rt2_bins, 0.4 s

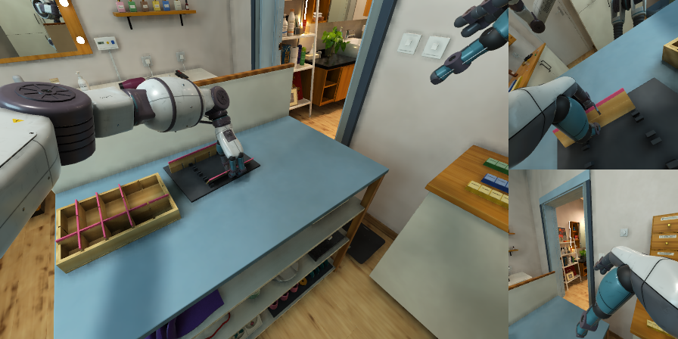R 680 -278 1328, 62 38 -69, 77 -48 42, 119, tips 21 -14 152, 30 130 154, 6 130 155. L 833 179 882, 6 6 -100, 67 74 8, 12, tips 22 -42 152, 30 -73 153, 6 -75 154. Base. Camera 222 11 1398, 77 10 -63, 13 -99 0

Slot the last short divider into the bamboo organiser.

0 128 128 128 128 128 128 0 128 128 128 128 128 128 128 128 128 130 130 132 122 121 126 213 127 132 129 128 124 129 128 126 129 128 128 128
